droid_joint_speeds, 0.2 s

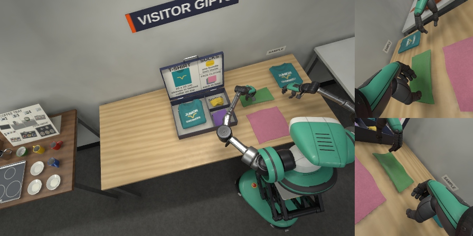R joints 73 61 -52 114 67 -68 24, 557 -189 906, 4 4 -100, 91 41 6, 38, tips 15 20 124, 21 74 125, 4 73 125, -12 74 122, -28 75 109. L joints 97 36 -78 79 99 -62 -24, 623 67 900, 0 -3 -100, -45 89 -3, 38, tips 15 -20 124, 21 -73 125, 4 -73 125, -12 -74 121, -28 -76 110. Torso joints 167. Base. Camera -147 583 2270, 48 4 -87, -21 -96 -16

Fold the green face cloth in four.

[0.01, -0.09, -0.03, -0.03, -0.12, -0.04, 0.16, 0.60, 0.000, 0.000, 0.000, 0.000, 0.000, 0.000, 0.000, 0.000, 0.000, 0.000, 0.000, 0.000, 0.000, 0.000, 0.000, 0.11, 0.17, -0.20, 0.26, -0.15, 0.19, 0.51, 0.60, 0.000, 0.000, 0.000, 0.000, 0.000, 0.000, 0.000, 0.000, 0.000, 0.000, 0.000, 0.000, 0.000, 0.000, 0.000, -0.001, 0.000, 0.000, 0.00]
